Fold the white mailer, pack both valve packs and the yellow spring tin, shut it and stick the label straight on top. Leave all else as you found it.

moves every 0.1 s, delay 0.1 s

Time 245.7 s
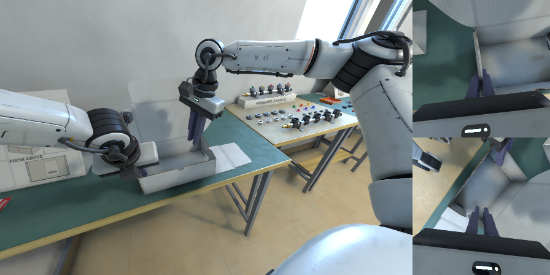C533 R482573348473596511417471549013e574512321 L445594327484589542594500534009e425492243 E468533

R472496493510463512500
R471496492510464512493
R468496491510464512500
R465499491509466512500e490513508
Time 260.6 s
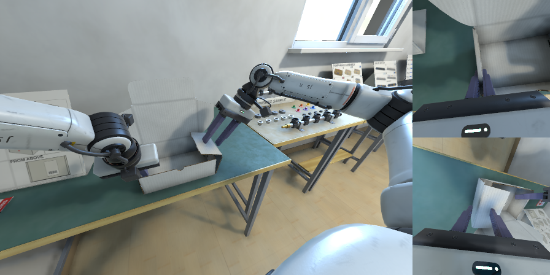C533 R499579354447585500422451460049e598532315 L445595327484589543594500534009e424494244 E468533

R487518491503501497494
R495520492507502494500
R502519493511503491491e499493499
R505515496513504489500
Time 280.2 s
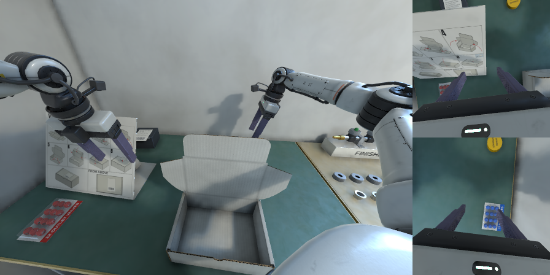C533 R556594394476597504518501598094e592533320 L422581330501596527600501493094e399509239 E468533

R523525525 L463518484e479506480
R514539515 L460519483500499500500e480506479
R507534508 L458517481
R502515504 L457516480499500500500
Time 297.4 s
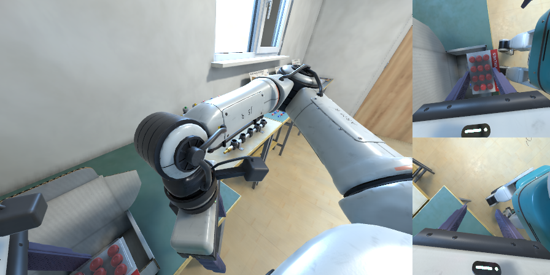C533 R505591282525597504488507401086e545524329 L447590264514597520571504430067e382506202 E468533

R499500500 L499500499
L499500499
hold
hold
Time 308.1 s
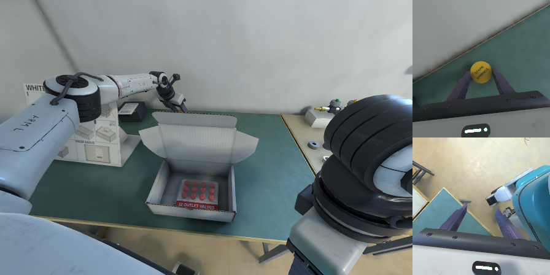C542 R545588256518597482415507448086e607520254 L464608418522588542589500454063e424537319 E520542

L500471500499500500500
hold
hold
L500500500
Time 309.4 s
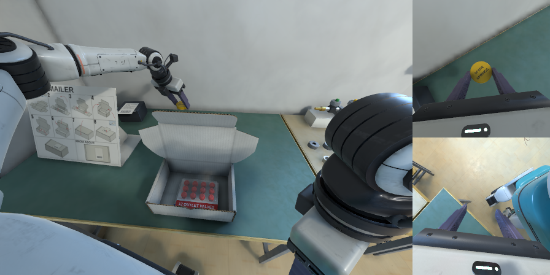C542 R545587256518597482415507448086e607520254 L468586401523586546588502453063e406518310 E520542

L507464462500503500500
L505463463500503500500
L504463464500503500500e485484483
L503461465499504501500
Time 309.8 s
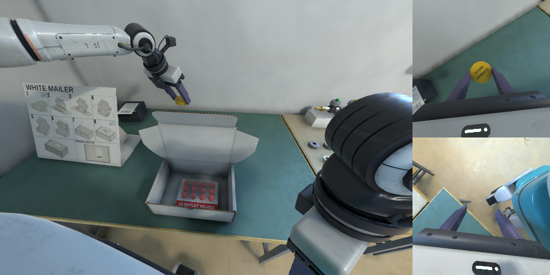C542 R545587256518597482415507448086e607520254 L471570384525585546586502450063e398511302 E520542

L501460466499504502500
L500459466499505502500
L499459465498507501500
L500461464498509502500
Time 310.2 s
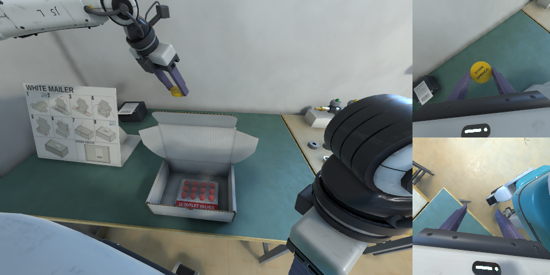C542 R545587256518597482415507448086e607520254 L472553369526586544582504444063e393507295 E520542

L502464462498511503500e495489487
L504467458498512503500e496489487
L506471454498515503500e496492489
L508476452498517503500e496494491
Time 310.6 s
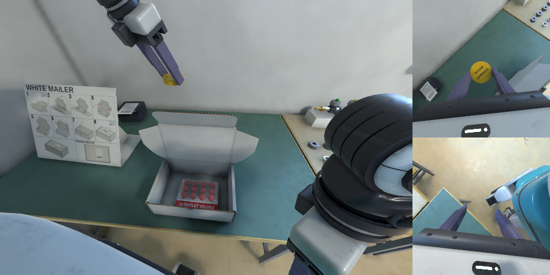C542 R545587256518597482415507448086e606520254 L473537351530587538572505431063e390502290 E520542

L510481450498519502500e496495492
L512485448499521502500
L513491447499522502500
L515497447499523501500
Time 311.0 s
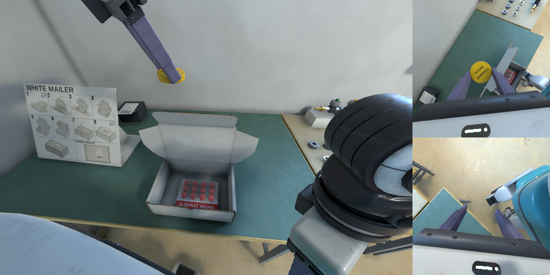C542 R545587256518597483415507448086e607520254 L477530329537589528548507413063e388501286 E520542

L516506448499523501500
L517515451499523500500e497504499
L517526458499521499500
L515536466499518499500
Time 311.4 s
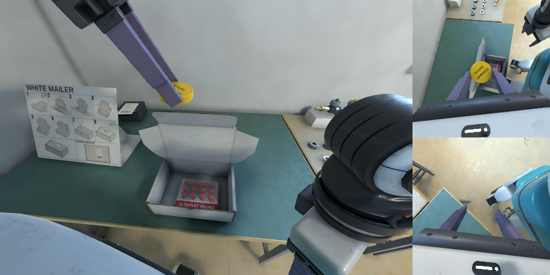C542 R545587256518597482415507448086e606520254 L484534307543589514517508402063e387503286 E520542

L514544474499514499500
L513547482499511498500
L511549488500508499500e497512507
L510551492500506499500e500510508
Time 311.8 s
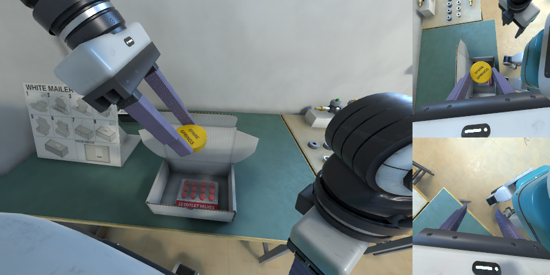C542 R545587256518597483415507448086e606520254 L490554297546589505497507400063e385509290 E520542

L509551495500505499500e502512510
L508551499500504499500e504513512
L506551505e506513513
L503549510500501500500e506514513
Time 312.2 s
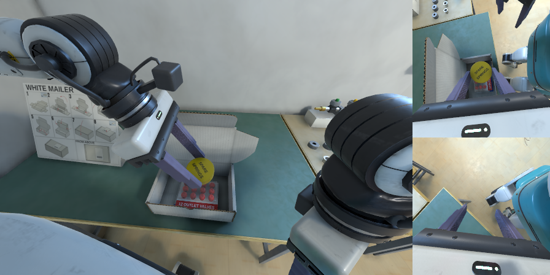C542 R545587256518597483415507448086e607520254 L494577295547588502491508401063e387515295 E520542

L501534509500501500500
L500514505
hold
hold
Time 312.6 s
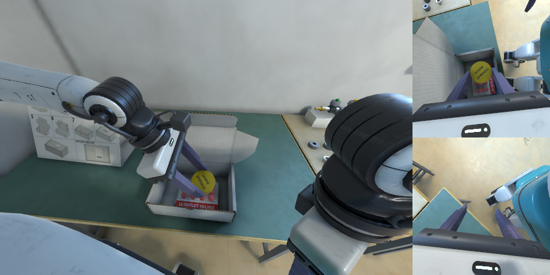C542 R545587256518597483415507448086e607520254 L495589298547588501490507401063e388518297 E520542

hold
hold
L498513504
L496526507
L495531507
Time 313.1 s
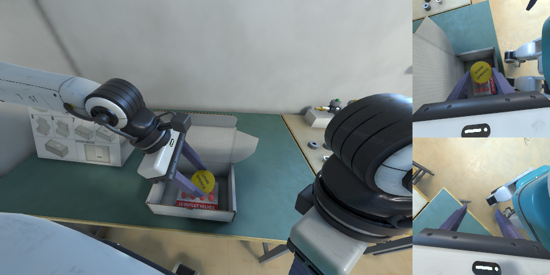C542 R545587256518597483415507448086e606520254 L494593299547588502489507401063e388520298 E520542

L495530506
L496524504e498516503
L497518502499499500523
L499510501
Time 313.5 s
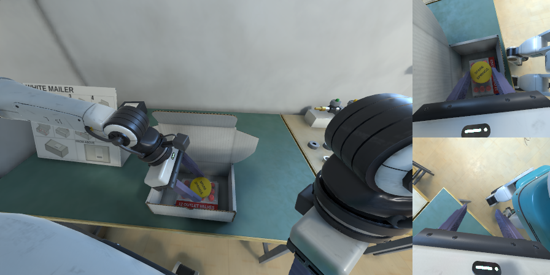C542 R545587256518597483415507448086e606520254 L492605301547588501490507401063e387527300 E520542

L500502501500500500500
hold
hold
hold
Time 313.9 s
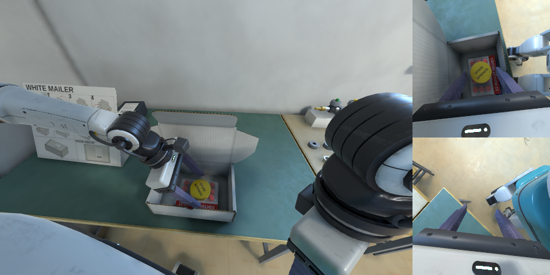C542 R545587256518597483415507448086e606520254 L492606302547588501490507401086e387527300 E520542

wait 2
L499498500
L496488499
L494477499
L493473496
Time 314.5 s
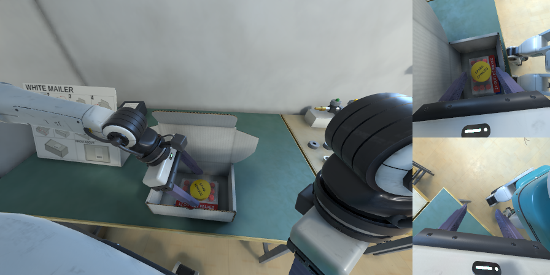C542 R545587256518597483415507448086e607520254 L490601302547588501490507401086e385526297 E520542

L492473493
L492473493
L493474493
L496484495
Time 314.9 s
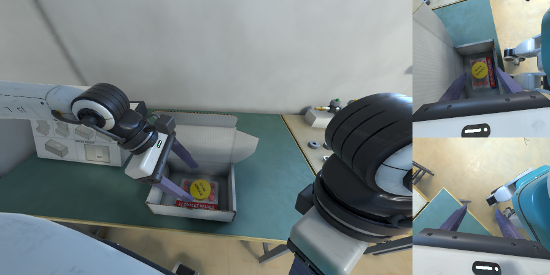C542 R545587256518597482415507448086e607520254 L487589298547588501490507401086e380526292 E520542

hold
hold
hold
R501485514505517502484 L493479496500500500482
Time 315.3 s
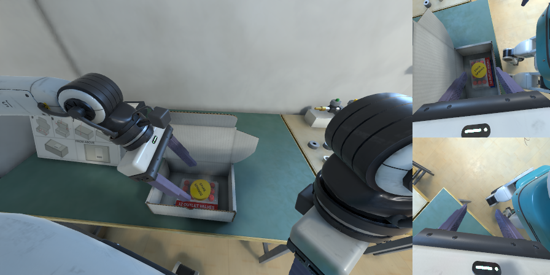C542 R545587256518597483415507448086e606520254 L487587298547588501490507401086e380526291 E520542

R501471528510535503500 L486458492500500500474
R500467533510541504500e509482480 L483450490e488496482
R499469535508541505500e506484484 L483450492e491495484
R499471537506541506500e503487489 L484450495499500499500e494496488
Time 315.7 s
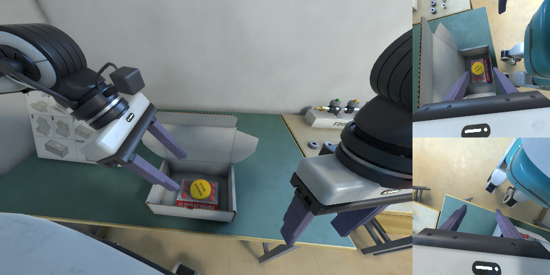C542 R545574270504599489400504505070e611514246 L480567295548588502490507401060e375525284 E520542

R498473539504540506500e500489493 L484451498e496495492
R497475540503540507500e497490497 L483452507499501499500e499493495
R496477539502541507500e496492499 L482454516499501499500
R495480540501541508500e495493501 L482459525500500497500
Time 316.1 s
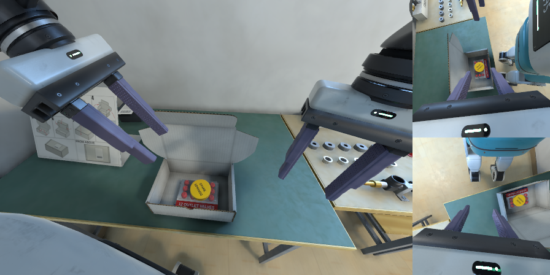C542 R544562287489599496423494563070e609509244 L472546297550587500490506401060e374522281 E520542

R494482541499540509500e493494504 L481464533502500496500
R492483543497540510500e490494508 L477471538504500495500
R490485545495540510500e487495513 L475479540505501494500
R487487547492539510500e481496519 L476498541503500495500
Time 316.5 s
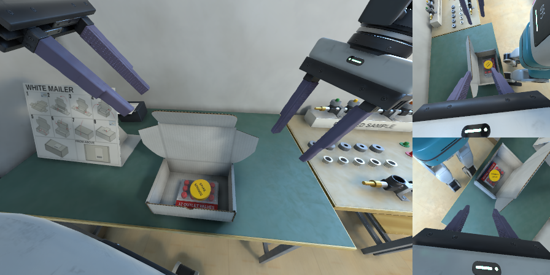C542 R540554306474596502476491597070e605507248 L462533313557582504490512401060e373524281 E520542

R486490546490536510500e477498522 L477516540501500497500
R492495529494522506500 L480529539498500499500
R497499509 L482534535496500500500
L484537532496500501500
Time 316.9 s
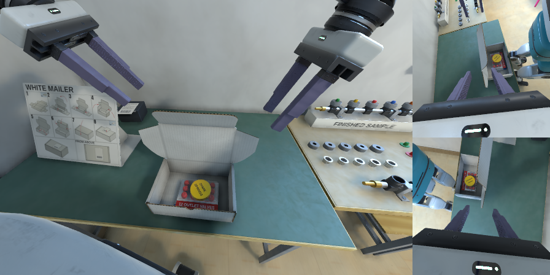C542 R537552319466594503511500599070e598506254 L453543330559581501489509401060e372529281 E520542

L485539532496499502500
L486540531495499502500
L487537528495499502500
L492523517
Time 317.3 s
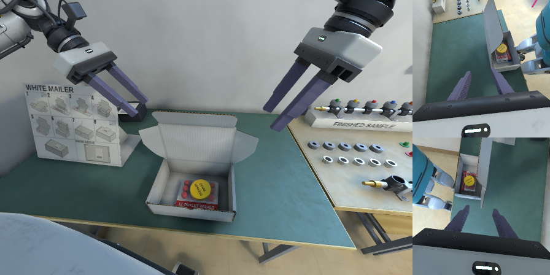C542 R537552319466594504510499599070e598506254 L447561343557582494490500401060e374530285 E520542

hold
L500499500500500500500
L500499500
hold
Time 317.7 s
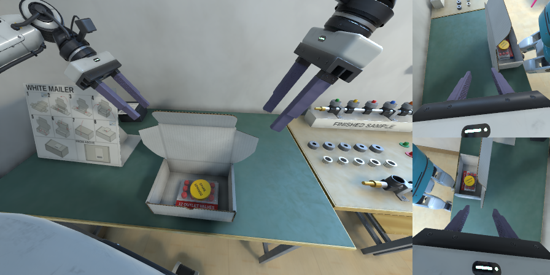C542 R537552319466594504510499599070e598506254 L446562345557582494490500401060e375530285 E520542

R498502501499500500493 L501502500
R489511501 L505514499
R479521502500500500486 L509528498
R475526503500500500500 L511535498
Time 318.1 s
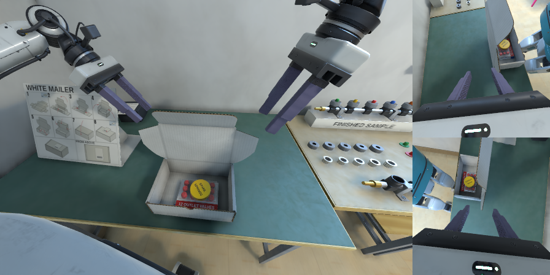C542 R532557319466594503510500599057e597508257 L448569344557582494490500401060e374532285 E520542

R474526503500500500488 L512534497501499501500
R474526503 L510531492
R474525503500500500481 L508525488
R474524503 L504514492
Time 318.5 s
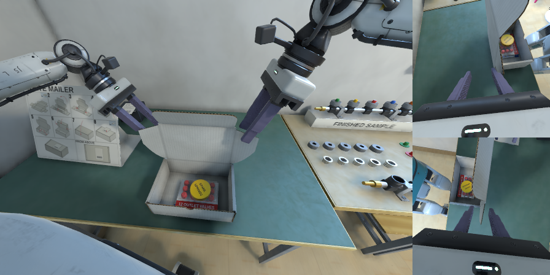C542 R520568321466594503510501599026e592511262 L453583341556582495491500400060e372536283 E520542

R475522502 L501504497
R485514501e492502506
Re497498501
hold
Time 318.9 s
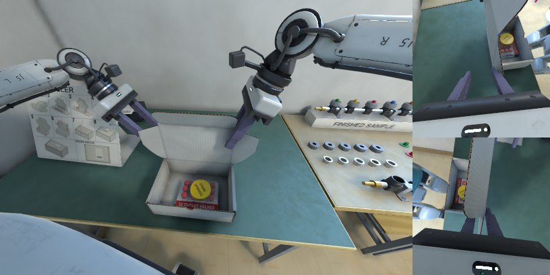C542 R513574321466594503510501599026e588513265 L453584340556582495491500400060e372536282 E520542

R501500500500500500474
hold
hold
hold
hold
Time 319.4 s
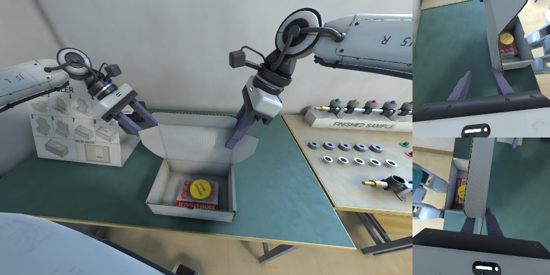C542 R513574321466594503510501599009e588512265 L453584340557582495491500400060e372536282 E520542

hold
hold
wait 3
L500500498500500500489
L498500488
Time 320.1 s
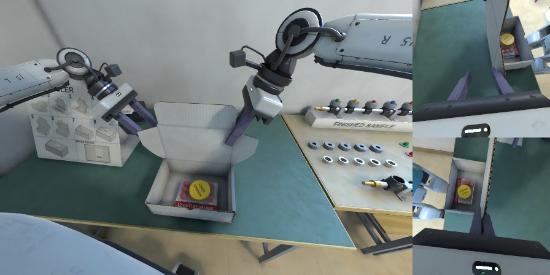C542 R513574321466594503510501599002e588513265 L453584340556582495491500400060e372536282 E520542

L498500477500500500483
L501500472
L506500472
L513501474
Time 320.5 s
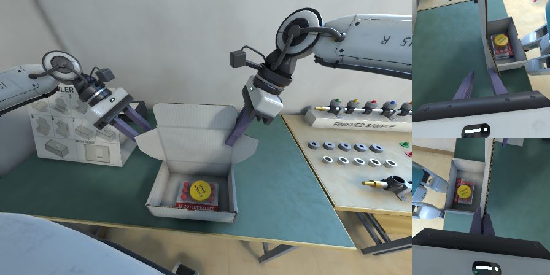C542 R514574321466594502508501600003e588513265 L453584329556583496491501400043e368540275 E520542

L520501477499501499487
L526501485
L529500492
L530500498
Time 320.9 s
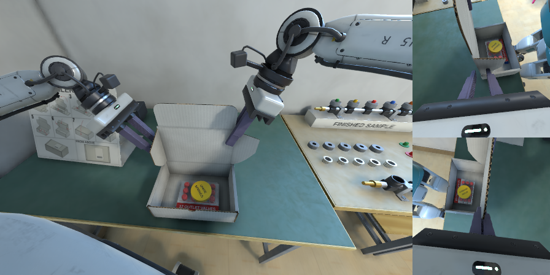C542 R514574321466594502509501600003e588513265 L463584322556582495490501400030e369539277 E520542

L529500503500500500485e512484520
L519500506e508487514
L508499505500500499484e505494507
L502500506e502498503
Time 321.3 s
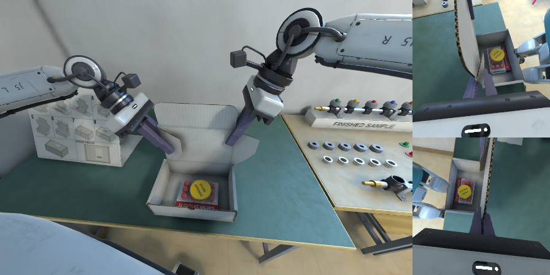C542 R514574321466594503509501600003e588513265 L471584324556583494490500401007e373535283 E520542

L502500506e503496503
L502500505e502498502
L502500504
hold
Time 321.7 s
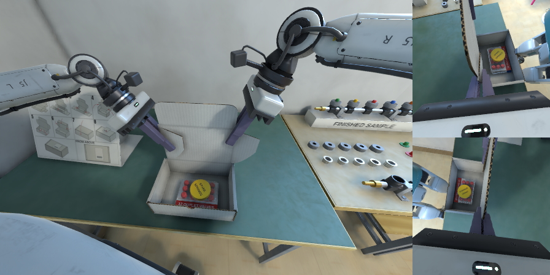C542 R514574322466594503510500599002e588513265 L471584325556583493489500401007e373533284 E520542

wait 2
R498500498500500500527
R501500496500500500540
R512500491499500500540
R525500489500500500540
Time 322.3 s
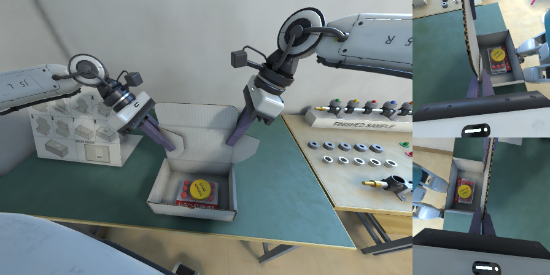C542 R515574320466594503510500600026e591512263 L472584325556582494489500401007e374533284 E520542

R530500488500500501533
R528499485499500500540
R518498474499500500540
R506496465500500500532e519492478 L499500500500499500500
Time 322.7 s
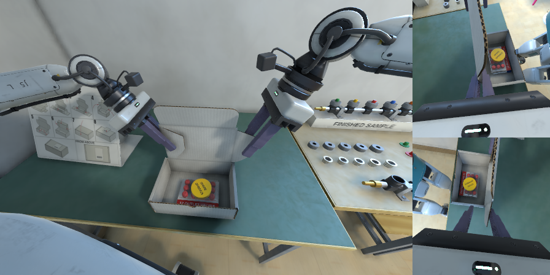C542 R527574314466594503510500599068e602513255 L472584325557582494490500401007e373533284 E520542

R494496462
R484498463
R473500470
R466500480
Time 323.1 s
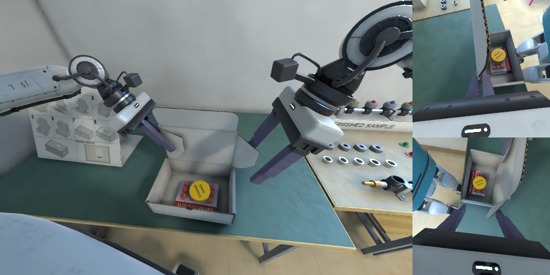C542 R523573298466594504511499599090e605509250 L471584324557582492486500401007e373533285 E520542

R462499496
R463499512e469493523
R473500525 L501500501
R485501532
